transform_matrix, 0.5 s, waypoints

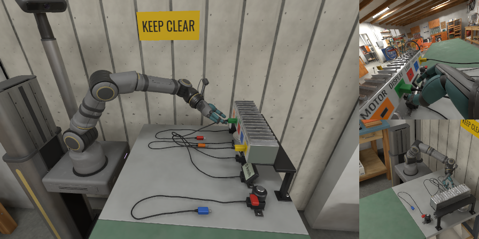R 638 42 167, 87 -3 -50, -4 -100 0, 21, tips 13 16 104, 13 63 105, 5 37 62. Base. Camera 527 -606 536, -8 86 -50, 100 8 -2
matrix: 0.498 -0.035 0.866 0.638 -0.015 -0.999 -0.032 0.042 0.867 0.003 -0.499 0.167; gripper: 0.021; thumb: 0.013 0.016 0.104; index: 0.013 0.063 0.105; middle: 0.005 0.037 0.062
base: 0.000 0.000 0.000

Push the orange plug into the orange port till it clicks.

matrix: 0.685 -0.061 0.726 0.535 -0.043 -0.998 -0.044 0.064 0.727 -0.001 -0.687 0.177; middle: 0.005 0.037 0.061
